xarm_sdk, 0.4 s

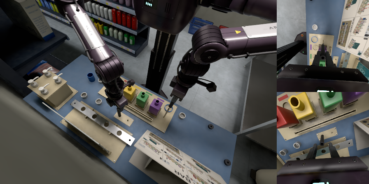R 476 10 126, 0 0 -100, 26 97 0, 39. L 340 240 240, -1 0 -100, 100 0 -1, 16. Base. Camera 677 227 719, -48 -25 -84, -53 85 4
right.set_servo_cartesian([476.4, 9.9, 126.4, -179.9, -0.2, 165.0])
right.set_gripper_position(303)
left.set_servo_cartesian([340.2, 240.5, 239.6, -179.6, -0.2, 89.8])
left.set_gripper_position(127)
base.move(0.0, 0.0, 0.0)

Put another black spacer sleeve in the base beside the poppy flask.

right.set_servo_cartesian([476.5, 10.2, 126.5, -179.9, -0.1, 165.2])
left.set_servo_cartesian([340.3, 241.6, 227.0, -179.9, 0.0, 89.9])
left.set_gripper_position(0)
